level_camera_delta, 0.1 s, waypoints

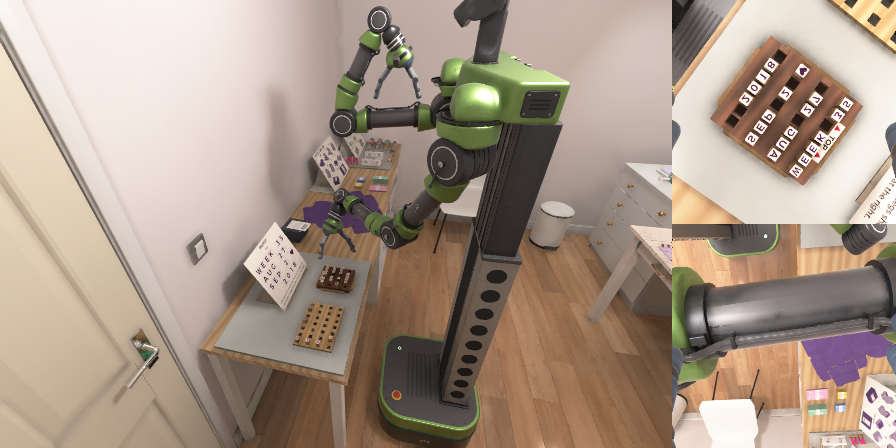R 209 244 1183, 0 100 0, -98 0 22, 126, tips 0 -75 146, 12 74 147, -12 74 147. L -26 860 1064, 12 91 -39, -95 0 -30, 126, tips 0 75 145, 12 -74 146, -12 -74 146. Base. Camera 1831, -2 56 83, 100 3 0

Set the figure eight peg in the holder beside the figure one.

done
